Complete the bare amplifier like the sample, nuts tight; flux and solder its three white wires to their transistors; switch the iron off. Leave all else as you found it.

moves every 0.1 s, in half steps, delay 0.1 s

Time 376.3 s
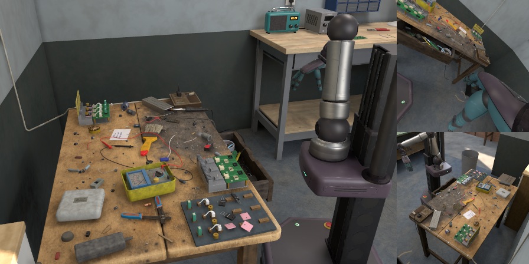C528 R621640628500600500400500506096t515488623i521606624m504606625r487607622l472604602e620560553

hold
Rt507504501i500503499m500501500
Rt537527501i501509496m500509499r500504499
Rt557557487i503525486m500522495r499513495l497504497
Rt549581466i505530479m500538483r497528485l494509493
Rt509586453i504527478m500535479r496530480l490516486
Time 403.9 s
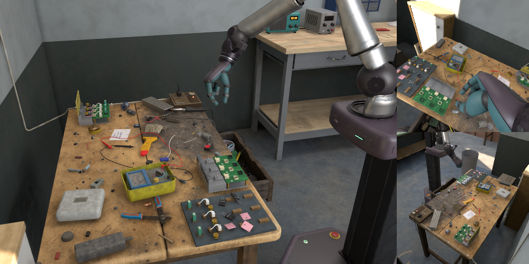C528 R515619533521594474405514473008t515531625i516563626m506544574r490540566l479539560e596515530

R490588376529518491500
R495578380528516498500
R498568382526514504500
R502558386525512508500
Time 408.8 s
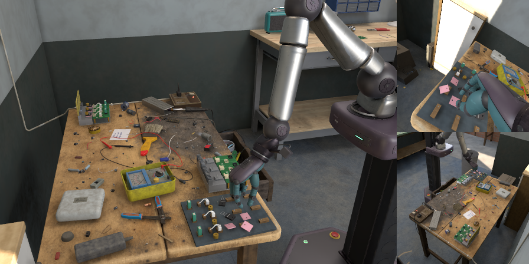C528 R531665454506598480405500469005t515532625i516562626m506544574r490540566l479539560e570533503

hold
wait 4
R503504497
R504510493
R506522487
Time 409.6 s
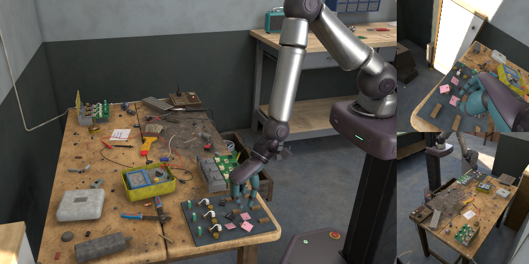C528 R531666453506598480405500469005t515532625i516562626m506544574r490540566l479539560e569534503

R506528484
R506532487
R505530491
R504522495
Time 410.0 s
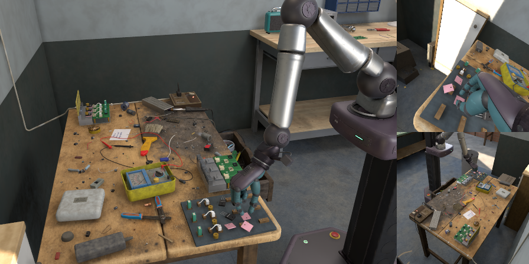C528 R531670451506598480405500469005t515532625i516562626m506544574r490540566l479539560e567537500

R501516498
hold
hold
hold
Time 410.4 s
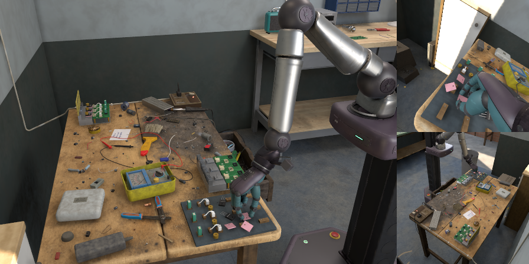C528 R532673450506598480405500469005t515532625i516562626m506544574r490540566l479539560e565540499

hold
Rt499505500i500495500
Rt500505500
Rt500506500i501494500
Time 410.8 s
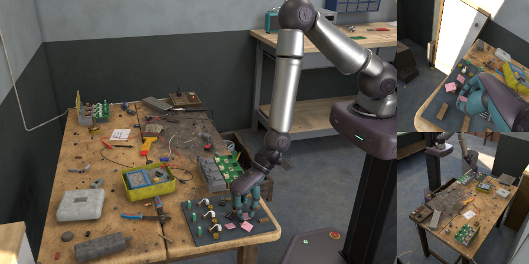C528 R532673450506598480405500469002t515534625i516558626m506544574r490540566l479539560e565540499

Rt500507499
Rt500503499
Rt500508497i501493497m500500498r500500498l500500498
R502500501i501492497m500500497r500500497
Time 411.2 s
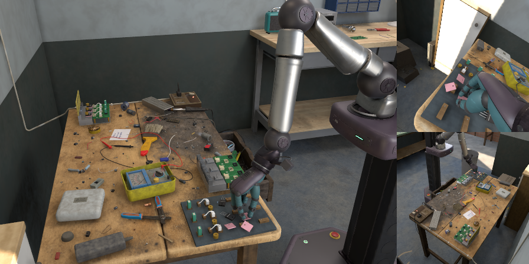C528 R532673450506598480405500469000t515536625i516557626m506544574r490540566l479539560e565540499

Rt500509497m500500497r500500497l500500497
Rm500500497r500500497
Rm500500497r500500497l501500498
Rt500506498i500494498m500500497r500500497l500501498
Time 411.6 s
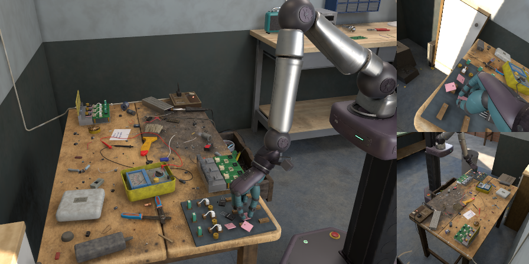C528 R532673450506598480405500469000t515536625i516558626m506544570r490540562l479540557e565540499

Ri500495498m500500497r500501498l500501498
hold
R502498501
R500496503m500500501
R500490503
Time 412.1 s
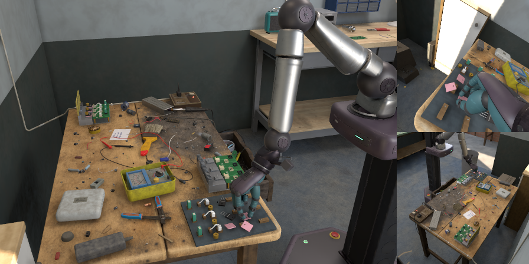C528 R532673450506598480405500469000t515536625i516558626m506544567r490541560l479541554e565540499

R500476503
R500458503
R497438510500508500500
R492426522500520500500
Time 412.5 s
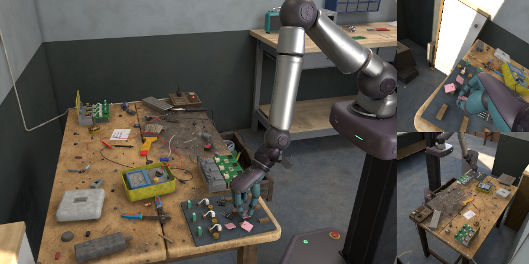C528 R532670451506598480405500469000t515536625i516558626m506544568r490541560l479541554e567538499

R488422539500540500500
R479428556500560500500
R472442576500582500500
R465458591500598500500
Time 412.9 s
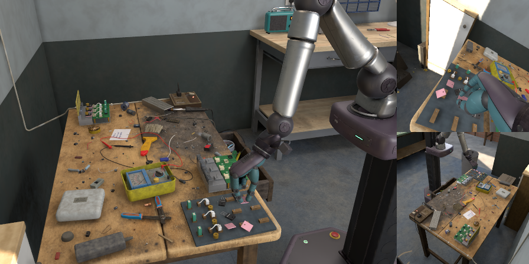C528 R530659455503598479401500485000t515536625i516558626m506544568r490541560l479541554e576527496

R463474592502600501500
R466486586502594501500t501507498i501493498m500500499
R469492579502586501500i501492498
R469496573500584503500t501508498m500500498r499501499l500500499e518522429
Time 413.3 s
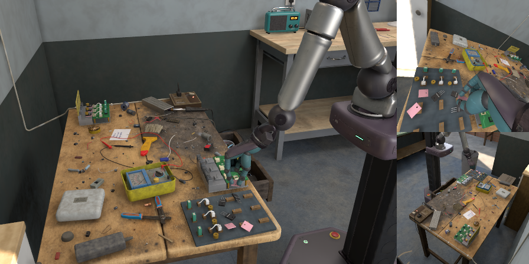C528 R524654469493598480406500534000t515536625i516558626m506544568r490541560l479541554e587523481

R469502573500582503500e487522476
R469508576502584501500i502492497m500501498r500501498l500500498
R471518580501588498500i501493498
R471524580501588498500t501506498i501495498m500500501r500501500l501500500
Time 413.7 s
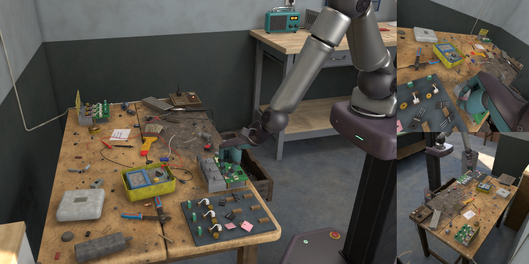C528 R517654481483598486434499575000t515536625i516557626m506545566r490542558l478541553e586527475

R477530570500580497500r500500501l501500501
R483530557500564497500m500499502r500499502l501500502
R489524538498542499500
R495518522500524500500
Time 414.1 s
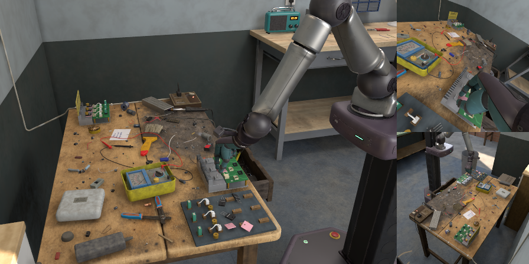C528 R513659492480598494469499595000t515536625i516558626m506544567r490541560l479541554e577533478

hold
hold
hold
hold
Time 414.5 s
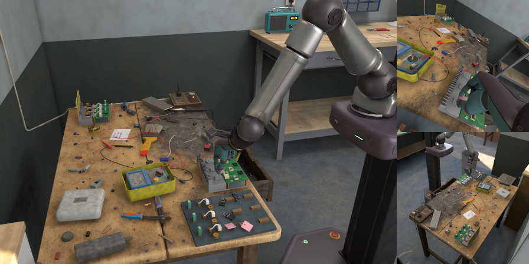C528 R512661494480598496476499597000t515536625i516558626m506544568r490541560l479541554e576534478

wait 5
R502500501
hold
hold
R500502500500502500500
R498506499498504499500
hold
R500504500
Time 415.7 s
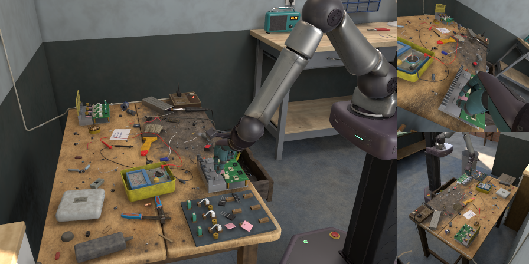C528 R512661494480598496477499597000t515536625i516558626m506544568r490541560l479541554e576535478

hold
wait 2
R503500503
R503502503
R503506503
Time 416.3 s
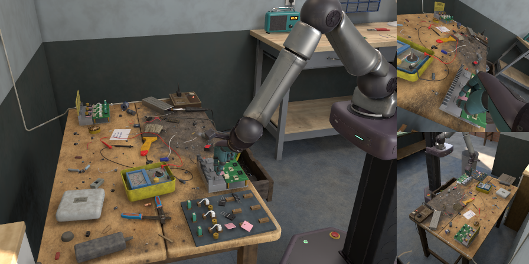C528 R512662493480598496478500597000t515536625i516558626m506544568r490541560l479541554e575536478

R502508501
R500510503
R500510503
R502512501
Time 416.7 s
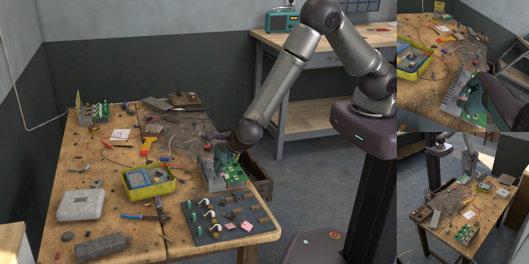C528 R512663493480598496478500597000t515536624i516558626m506544568r490541560l479541554e574536478

R502512501
R502512501
R502512501
hold
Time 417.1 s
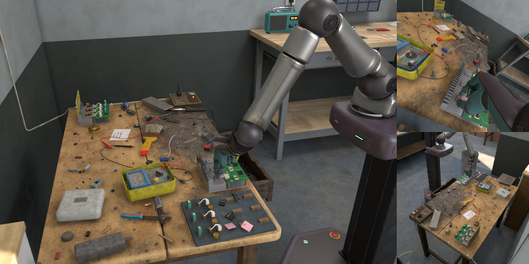C528 R512665493480598496478500598000t515536624i516558626m506544568r490541560l479541554e574538477

hold
hold
hold
Rt500505499i500495499m500500501r500500501l500500501
R502496501t500502499i500498499m500500502r500500502l500500502
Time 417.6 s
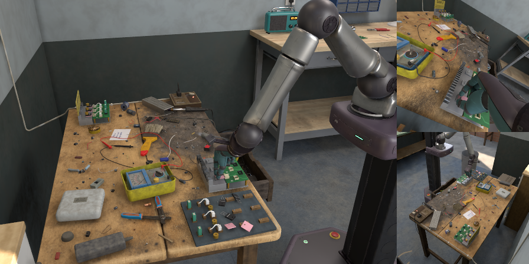C528 R512666493480598496478500597000t515536624i516558626m506544568r490541560l479541555e573539477

Rt500498500i500501500m500498504r500500504
Rt500497500i500503500m500498504l500500502
Rt500497500i499503500m500499503
Ri499502500m500501502r500500502l500500502
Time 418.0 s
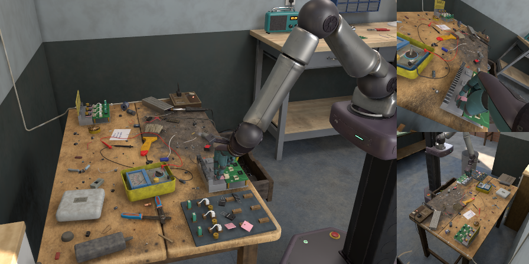C528 R512666493480598496478500597003t515533624i516560626m506542572r490541564l478540557e573538477

hold
Rm500501501l500499501
Rr500499501
R500496503l500499501
R502492501
R500482500499498502500l501500501
R502470494500494503500
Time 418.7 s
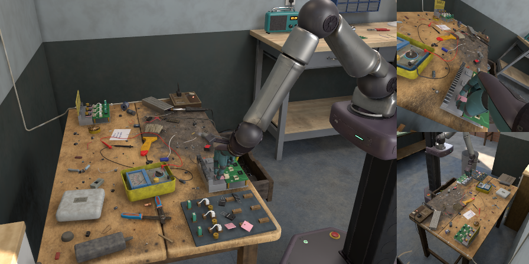C528 R512665493480598496478500597004t515533624i515561626m507543574r490540566l478539559e573538477

R503460484499480504500
R505454470499464504500e544462488
R506454450498442509500e556458474
R506460434497424510500e563462459
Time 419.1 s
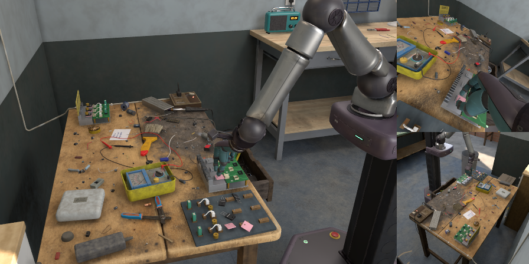C528 R512660491479598494470500595004t515533624i515561626m507543574r490540566l479539560e577534477

R509470431494422510500e562476445
R509482437494428508500e553488448
R513490445495438506500e528488482
R512496449495440503500e493482542
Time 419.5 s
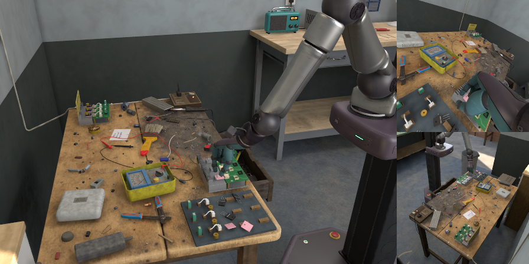C528 R513655480478596482433499574004t515533624i515561626m507543574r490540566l479539560e588529469

R510498442493434505500e463478599
R506498434489424507500
R504498422488414508500
R504502409485404508500
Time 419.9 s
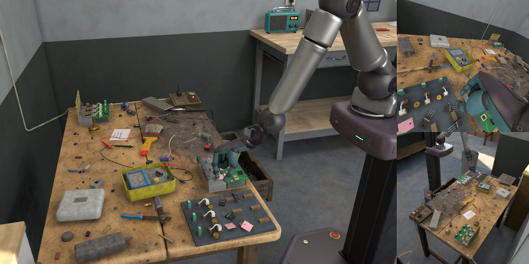C528 R515655472484595474414499551004t515533624i515561626m507543574r490540566l479539560e584527480

R504506403484398507500
R504516406482400506500
R502522418483408504500
R500528435486426504500
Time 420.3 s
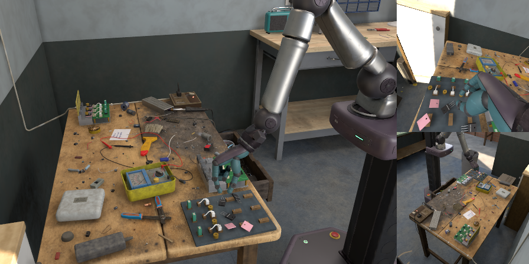C528 R516657456501592462400499496004t515533624i515561626m507543574r490540566l479539560e569534509

R498532453489446504500
R496536473493466502500
R499536486
R500530494497492500500
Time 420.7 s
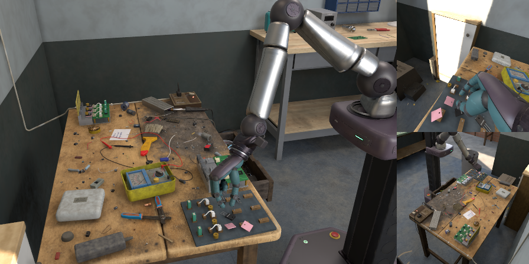C528 R517662448511590459405497469004t515533624i515561626m507543574r490540566l479539560e563544522

R501520498
R500510500
hold
hold
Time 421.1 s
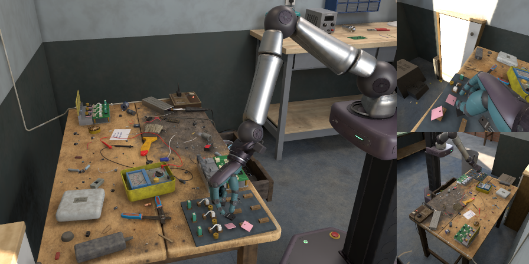C528 R517666448512590458406497466004t515533624i515561626m507543574r490540566l479539560e561549524

hold
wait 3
R503504497
R505510491497500500500
R506520484496500499500
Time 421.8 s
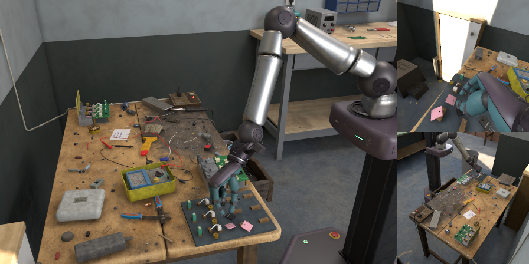C528 R516666448512590458406497466004t515533624i515561626m507543574r490540566l479539560e560549524

R507526480
R506528481497500497500
R506528484
R503520490
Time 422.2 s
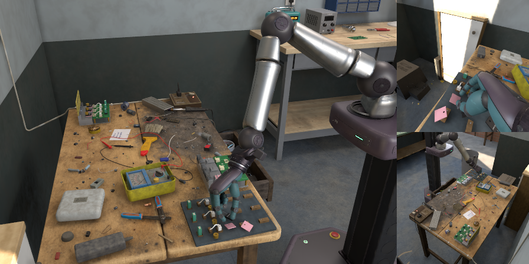C528 R517671444513589456406497466004t515533624i515561626m507543574r490540566l479539560e558554523

R504514495
hold
hold
R502500501
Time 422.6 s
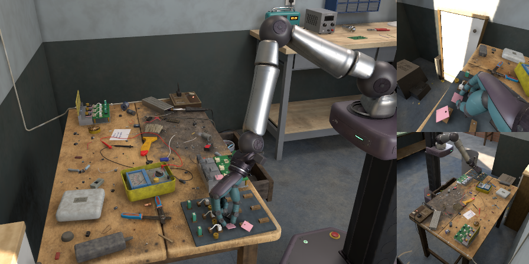C528 R518673443513589456406497466004t515533624i515561626m507543574r490540566l479539560e557555522

hold
Rt500499500
hold
Rt500504500i501494500
hold
R503500500t500504500i501493500
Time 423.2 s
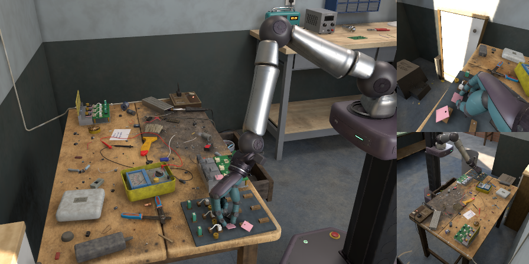C528 R518673444513589456406497466002t515534624i516559626m507543574r490540566l479539560e557555522

Rt499500500i501494500
Rt500504499i501495498r500500499l500500499
Rt500508497i501492496m500500497r500500497l500500497
R502500501
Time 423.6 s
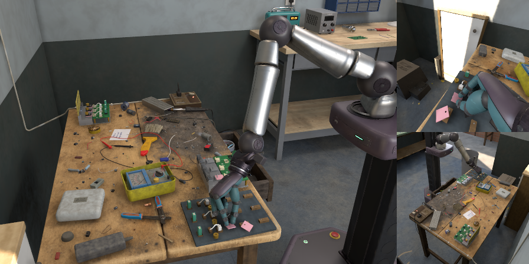C528 R518673443513589456406497466000t515534625i516555626m507543573r490540565l479539558e557555522

Rm500500497r500500497l500500497
R502500501m500500497r500500497
Rm500500497r500500497l500501498
hold
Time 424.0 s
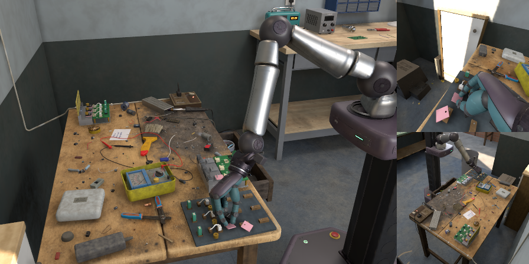C528 R518673443513589456406497466001t515534624i516556626m507543569r490540562l479540556e557555522

Rm500500497r500501497l500501498
hold
R502498501
R502496501m500501498r499501499l500501499
R500492503
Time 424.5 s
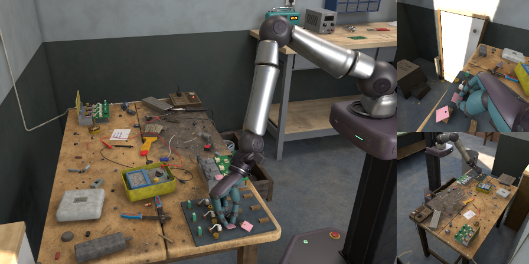C528 R518673443513589456406498466001t515534624i516556626m507544566r490541558l478541553e557555522

R500480503
R500466506
R498446512500496500500
R497432521502488501500
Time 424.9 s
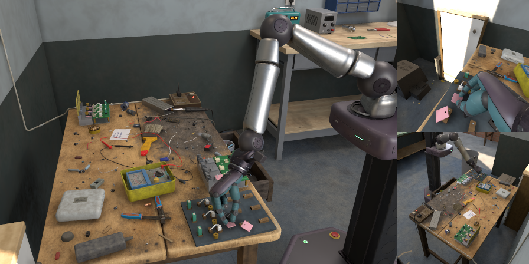C528 R517671444513589456406497466001t515534624i516556626m507545565r490542558l478542553e558554522

R494424537503474503500
R493426557506460502500
R487436583509442505500
R480448607512428508500
